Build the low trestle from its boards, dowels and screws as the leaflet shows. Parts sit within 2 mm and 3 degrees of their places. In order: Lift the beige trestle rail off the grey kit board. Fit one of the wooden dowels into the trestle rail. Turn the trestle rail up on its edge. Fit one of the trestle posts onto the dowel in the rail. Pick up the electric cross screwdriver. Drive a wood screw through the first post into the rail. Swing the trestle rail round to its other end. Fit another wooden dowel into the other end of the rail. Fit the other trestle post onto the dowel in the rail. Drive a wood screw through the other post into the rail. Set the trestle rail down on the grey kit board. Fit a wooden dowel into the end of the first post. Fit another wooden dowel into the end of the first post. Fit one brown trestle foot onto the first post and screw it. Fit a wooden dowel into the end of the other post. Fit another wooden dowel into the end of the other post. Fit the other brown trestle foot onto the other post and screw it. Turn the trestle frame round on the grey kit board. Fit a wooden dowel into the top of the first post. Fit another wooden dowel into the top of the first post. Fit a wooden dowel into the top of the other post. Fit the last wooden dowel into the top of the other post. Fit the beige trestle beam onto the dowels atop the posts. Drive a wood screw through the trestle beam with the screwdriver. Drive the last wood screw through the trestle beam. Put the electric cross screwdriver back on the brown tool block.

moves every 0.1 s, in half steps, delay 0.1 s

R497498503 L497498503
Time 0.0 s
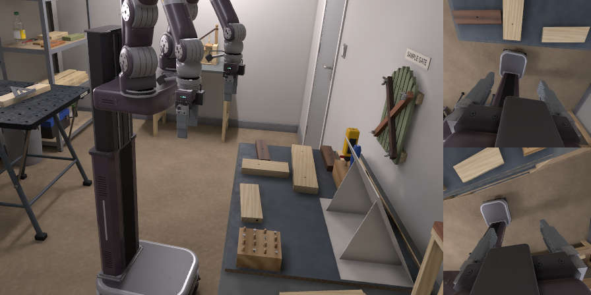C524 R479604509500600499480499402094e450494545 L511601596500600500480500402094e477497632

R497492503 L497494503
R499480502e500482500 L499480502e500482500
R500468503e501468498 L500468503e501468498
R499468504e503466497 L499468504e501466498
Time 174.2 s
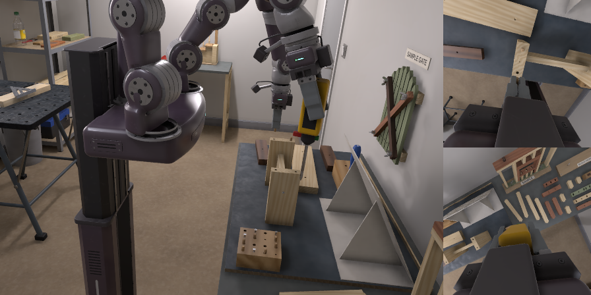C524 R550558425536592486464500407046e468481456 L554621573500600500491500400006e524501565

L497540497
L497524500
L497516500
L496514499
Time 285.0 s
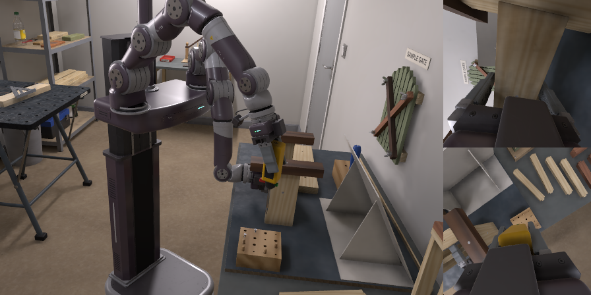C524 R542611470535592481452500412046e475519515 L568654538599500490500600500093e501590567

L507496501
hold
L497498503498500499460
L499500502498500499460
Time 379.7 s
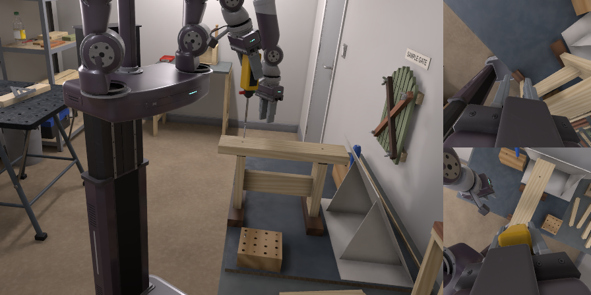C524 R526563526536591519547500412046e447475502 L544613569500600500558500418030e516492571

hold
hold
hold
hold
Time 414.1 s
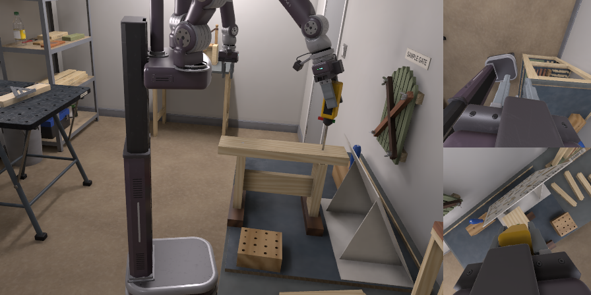C524 R588580518536591478449500414046e519489560 L510613722501600500598499482030e489492704

R497528500
hold
hold
hold
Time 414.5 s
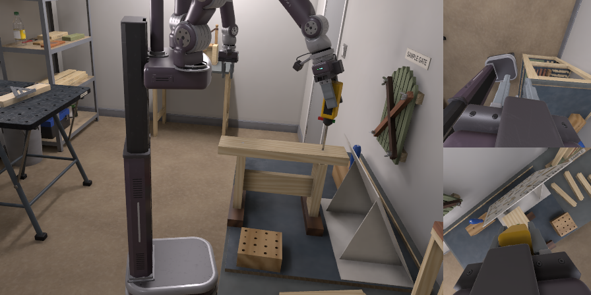C524 R588580518536591478449499414046e519489560 L510613722501600500598499482030e489492704

R497530497
hold
hold
hold
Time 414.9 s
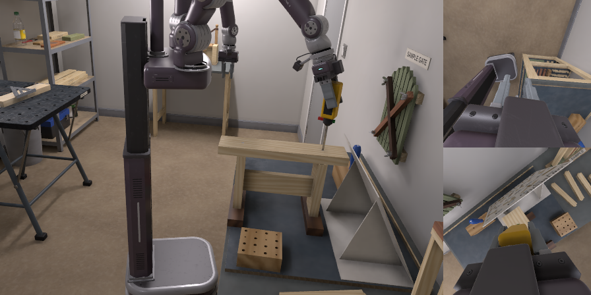C524 R588580518536591478449500414046e519489560 L510613722501600500598499482030e489492704

hold
hold
hold
hold
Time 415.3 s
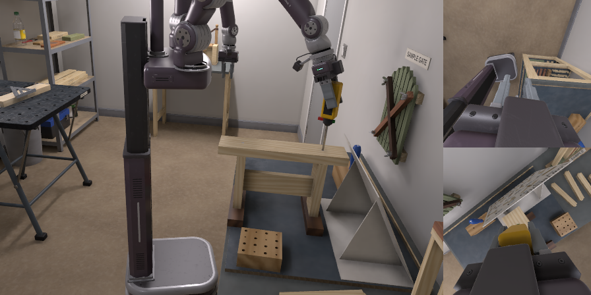C524 R588580518536591478449500414046e519489560 L510613722501600500598499482030e489492704

hold
hold
hold
hold
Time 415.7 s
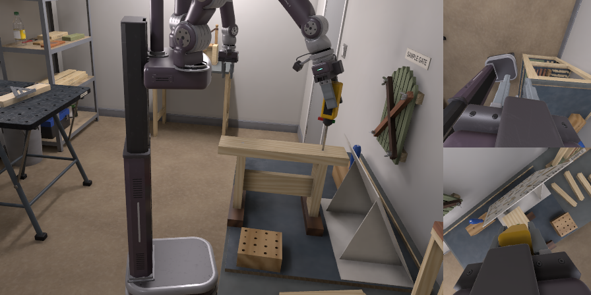C524 R588580518536591478449500414046e519489560 L510613722501600500598499482030e489492704

hold
hold
hold
hold
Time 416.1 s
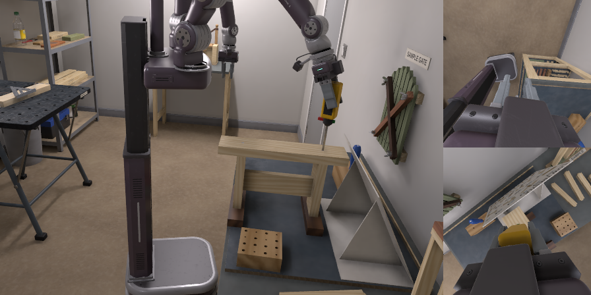C524 R588580518536591478449500414046e519489560 L510613722501600500598499482030e489492704

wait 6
R497502500
R498476506
R499460537
R502458576502496501500
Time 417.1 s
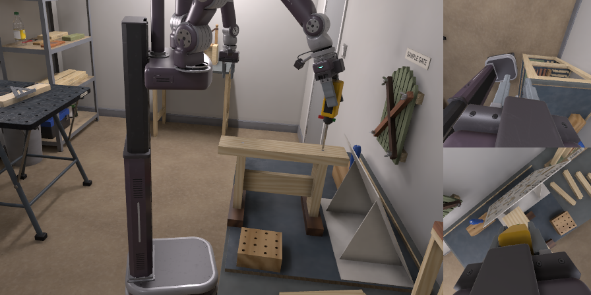C524 R588578519534591478447500415046e518488561 L511613721500600500598500482030e489492704

R511476606500492500500
R523498619500490500500
R537518618500488500500
R548530612501488498500
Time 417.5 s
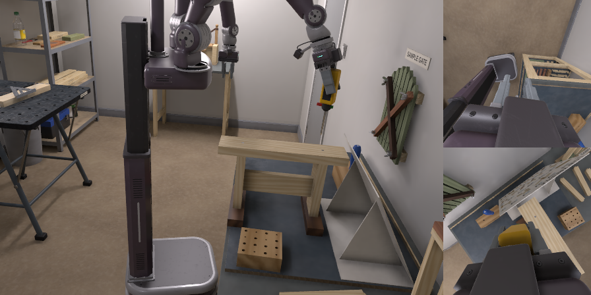C524 R592575540535591480452499412046e517484570 L510613722501600500598499482030e489492704

R552538607503486500500
R553544603503484500500
R556546600501484498500
R557550598500486497500
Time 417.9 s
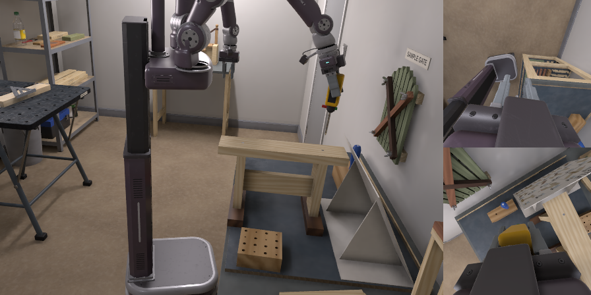C524 R603584562537592484461500408046e525489578 L511613721500600500598500482030e489492704

R561556594500484497500
R564562588501484498500
R567566578501484498500
R571572568501484498500
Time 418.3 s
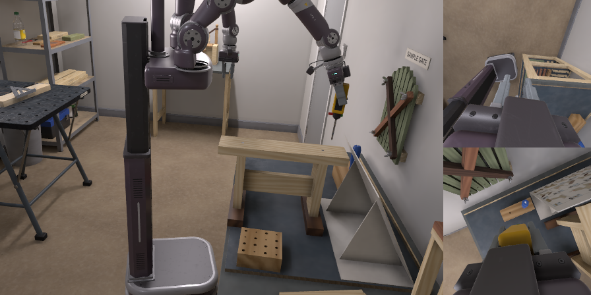C524 R616597582538592488470500405046e537501587 L510613722501600500598499482030e489492704

R571578549500484497500
R567580530500486497500
R551566500500490497500
R534548477501494496500
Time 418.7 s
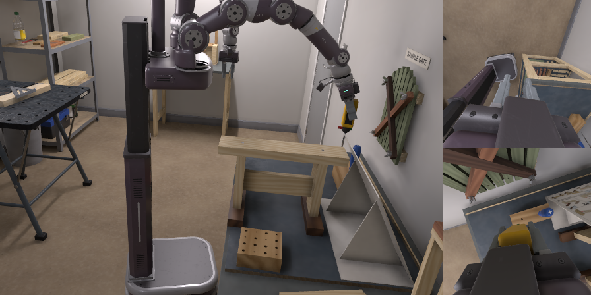C524 R631614591539592492480499402046e549521591 L511613722501600500598499482030e489492704

R517526472501496496500
R506512481
hold
R498498499
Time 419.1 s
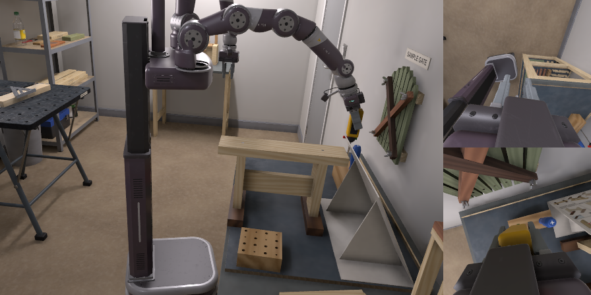C524 R635620586541591493482500402046e552530589 L510613721501600500598499482030e489492704

hold
hold
hold
hold
hold
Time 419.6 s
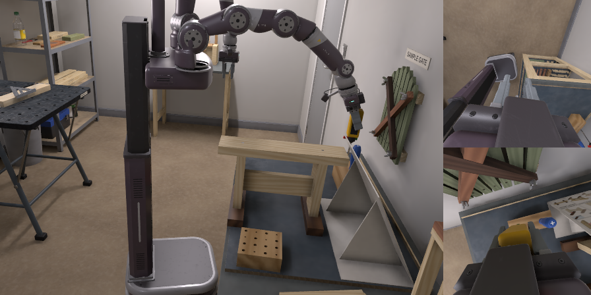C524 R635620586541591493482500402046e552531589 L511613722500600500598500482030e489492704

hold
R498496499
R497496497
hold
hold
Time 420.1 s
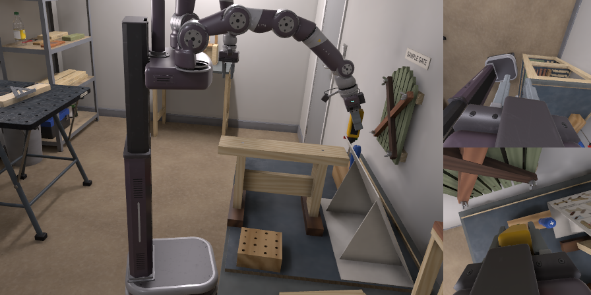C524 R635620586541591493482500402046e552531589 L511613722500600500598500482030e489492704

hold
R497510500
R497526497
R497528497
R498518499
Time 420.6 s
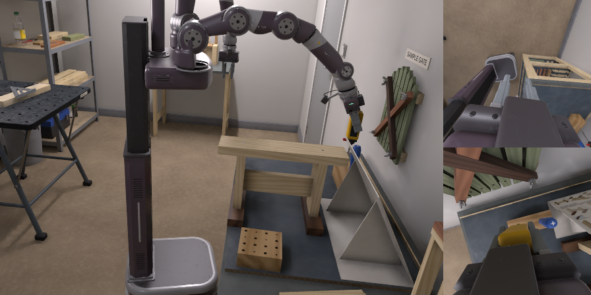C524 R635623586541591493482500402046e552534588 L510613722501600500598500482030e489492704

hold
hold
R494496500
hold
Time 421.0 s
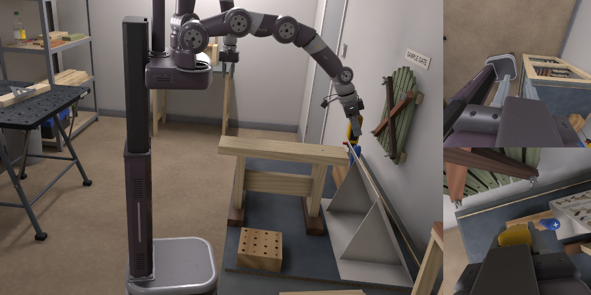C524 R635626586541591493482500402046e553536588 L511613722500600500598500482030e489492704

R497498500
R497514500500500503500
R497532500
R496542499
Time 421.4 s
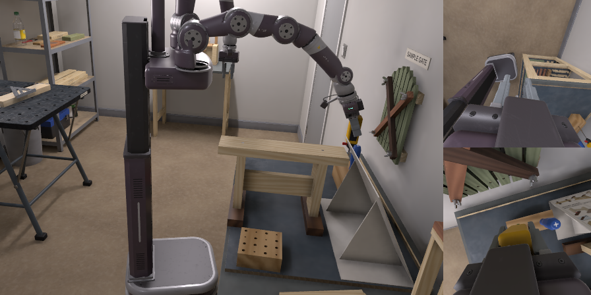C524 R635627586541591493482500402046e553537588 L510613722501600500598500482030e489492704

R496538499
R493534499500500500500
R494528500
R494520500
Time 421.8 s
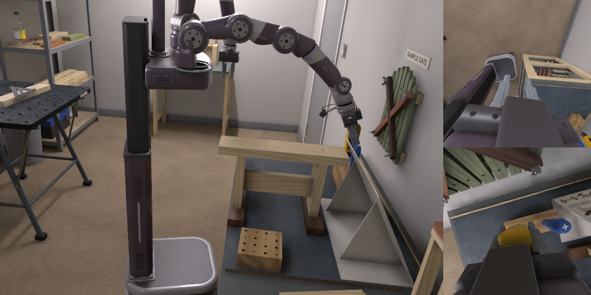C524 R635637586541591493483500402046e554545588 L511613722500600500598500482030e489492704

R494512500
R494504500
hold
hold
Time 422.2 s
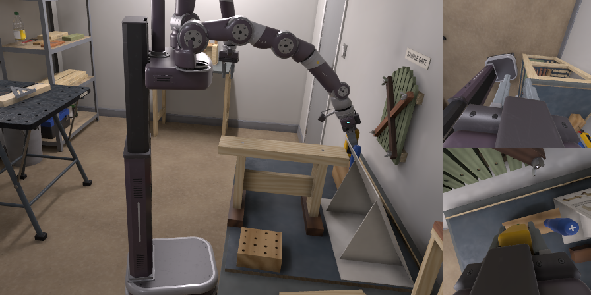C524 R635640586541591493483500402046e554548588 L511613722500600500598500482030e489492704

R496498499500500500529
hold
hold
hold
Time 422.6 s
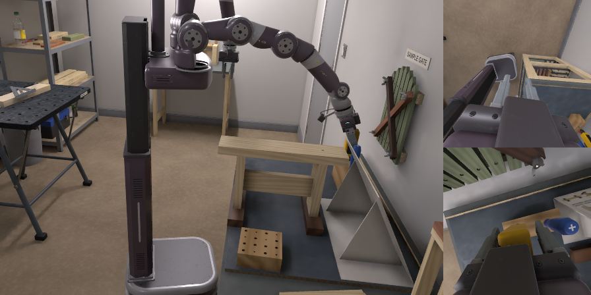C524 R635640586541591493483500402075e554548588 L510613722501600500598499482030e489492704

hold
hold
hold
R487472502 L497498500500500500540
R479446503 L497498500500500500540
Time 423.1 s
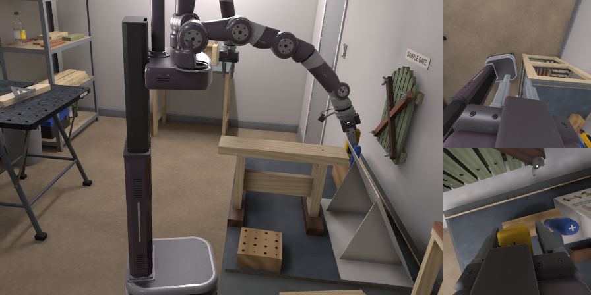C524 R635640586541591493483500402075e554549588 L511613722500600500598500482030e489492704

R476432503 L497498500500500500540
R475434504502500501508 L496498499500500500530
R476428506
R478422504500500503511
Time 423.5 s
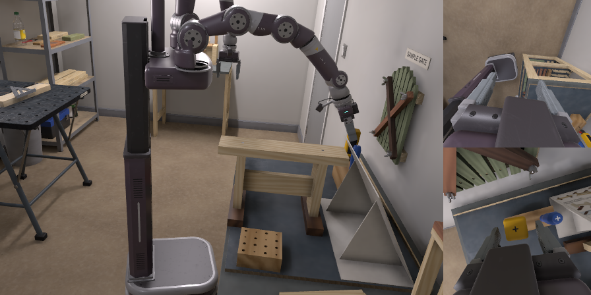C524 R631629586541591493483500402083e552534589 L510613722500600500598500482094e489492704

R479416503499500502500
R479418503
R485446502
hold
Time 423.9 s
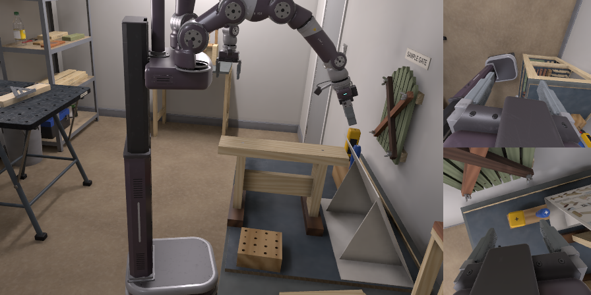C524 R627612587541591493483500402094e547518589 L510613722500600500598500482094e489492704

hold
R500498500
hold
hold
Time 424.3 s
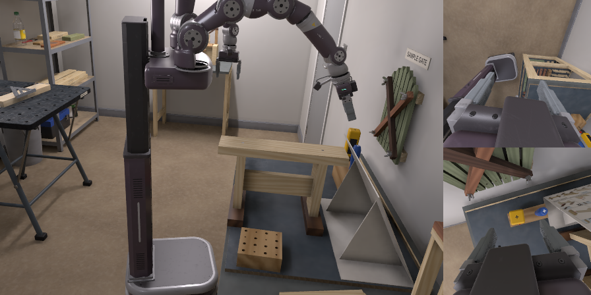C524 R626610587541591493483500402094e546517589 L510613722500600500598500482094e489492704

L496500502
hold
hold
hold
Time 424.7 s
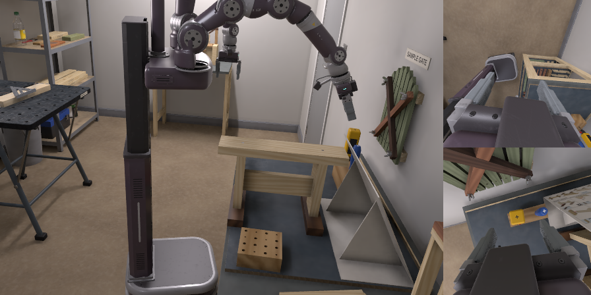C524 R626610587541591493483500402094e546516589 L510613722500600500598500482094e489492704

hold
hold
hold
hold
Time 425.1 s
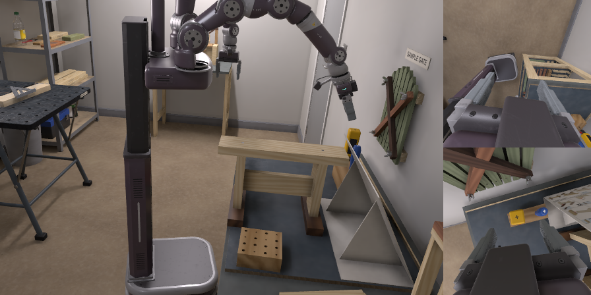C524 R626610587541591493483500402094e546517589 L510613722500600500598500482094e489492704

hold
hold
hold
hold
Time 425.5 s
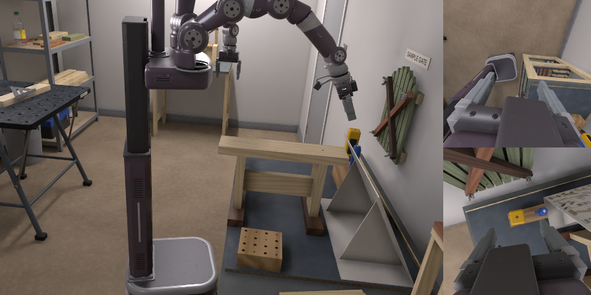C524 R626610587541591493483500402094e546516589 L510613722500600500598500482094e489492704

done
